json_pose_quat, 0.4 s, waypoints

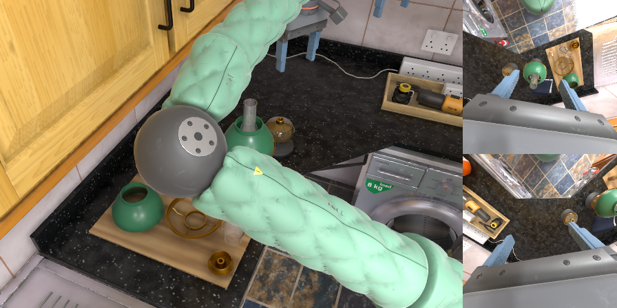R 688 -277 552, 0 0 -100, 0 100 0, 110. L 627 146 553, 0 0 -100, 3 100 0, 80. Base. Camera 53 752 1027, 58 -43 -69, -59 -81 1
{"right": {"position": [0.688, -0.277, 0.552], "rotation": [0.001, 0.000, -1.000, -0.001], "gripper": 0.110}, "left": {"position": [0.627, 0.146, 0.553], "rotation": [0.002, -0.015, -1.000, -0.002], "gripper": 0.080}, "base": [0.000, 0.000, 0.000]}

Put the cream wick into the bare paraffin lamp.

{"right": {"position": [0.689, -0.276, 0.552]}, "left": {"position": [0.632, 0.166, 0.482], "rotation": [0.000, -0.131, -0.991, -0.002], "gripper": 0.032}}
